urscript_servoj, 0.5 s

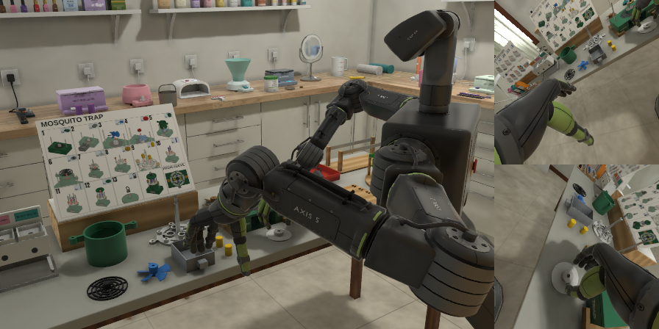R joints 97 34 -121 118 46 -40 63, 421 -41 34, 0 0 -100, 71 71 -1, 48, tips 15 16 125, 21 78 126, 4 79 125, -13 79 122, -27 81 109. L joints 94 117 -77 122 107 -69 -15, 289 453 218, 0 -1 -100, -94 35 0, 96, tips 15 12 123, 21 -106 124, 4 -106 125, -13 -107 122, -28 -104 102. Torso joints 349. Base. Camera -113 1055 646, 47 -82 -33, -87 -49 -2
servoj([1.6917, 0.5976, -2.1063, 2.0584, 0.8018, -0.6897, 1.0922]) # right
rq_move(129) # right
set_thumb([0.015, 0.016, 0.125]) # right
set_index([0.021, 0.078, 0.126]) # right
set_middle([0.004, 0.079, 0.125]) # right
set_ring([-0.013, 0.079, 0.122]) # right
set_little([-0.027, 0.081, 0.109]) # right
servoj([1.6448, 2.0421, -1.3433, 2.1292, 1.8648, -1.2120, -0.2586]) # left
rq_move(0) # left
set_thumb([0.015, 0.012, 0.123]) # left
set_index([0.021, -0.106, 0.124]) # left
set_middle([0.004, -0.106, 0.125]) # left
set_ring([-0.013, -0.107, 0.122]) # left
set_little([-0.028, -0.104, 0.102]) # left
set_torso([0.349])
set_base([0.000, 0.000, 0.0000])

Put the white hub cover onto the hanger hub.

servoj([1.6600, 0.5961, -2.1036, 2.0523, 0.7658, -0.6936, 1.1051]) # right
set_index([0.021, 0.077, 0.126]) # right
set_ring([-0.013, 0.078, 0.122]) # right
set_base([0.000, 0.000, 0.0001])
